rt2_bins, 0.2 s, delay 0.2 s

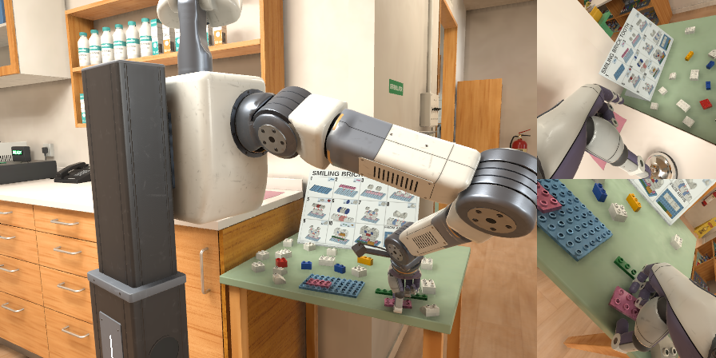R 415 -273 -4, 0 0 -100, 90 44 1, 27, tips 16 18 106, 16 76 107, 7 43 74, -10 40 66, -21 39 59. L 440 320 382, 0 0 -100, -91 42 0, 72, tips 15 12 123, 15 -105 124, 7 -44 74, -10 -40 66, -21 -39 60. Base. Camera -473 -663 447, 74 66 -14, 67 -74 -3

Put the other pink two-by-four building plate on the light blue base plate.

0 128 128 128 127 129 128 203 128 128 128 128 127 128 128 128 128 128 128 128 128 128 128 128 128 128 128 128 128 64 128 128 128 128 128 128 128 128 128 128 128 128 128 128 128 128 128 128
